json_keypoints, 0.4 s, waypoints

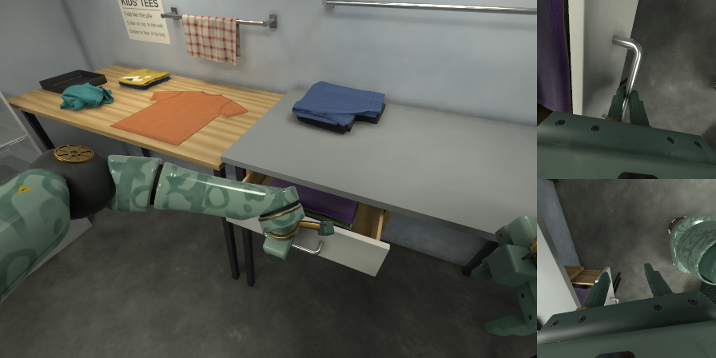R 405 -262 912, 18 -2 -98, -98 12 -18, 60. L 580 18 742, 35 -9 -93, -89 26 -36, 12. Base. Head 8 40. Camera 208 13 1253, 76 11 -64, 14 -99 0
{"right": {"points": [384.0, -259.4, 1029.8, 444.1, -266.4, 918.7, 365.9, -257.2, 904.6]}, "left": {"points": [538.0, 29.3, 853.7, 566.0, 22.4, 736.2, 594.4, 14.1, 747.7]}, "base": [0.0, 0.0, 0.000], "head": [0.141, 0.698]}

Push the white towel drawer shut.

{"right": {"points": [384.8, -260.3, 1029.1, 444.8, -267.2, 918.0, 366.6, -257.9, 904.0]}, "left": {"points": [591.8, 11.8, 853.4, 626.5, 2.6, 738.5, 644.3, -2.7, 746.0]}}
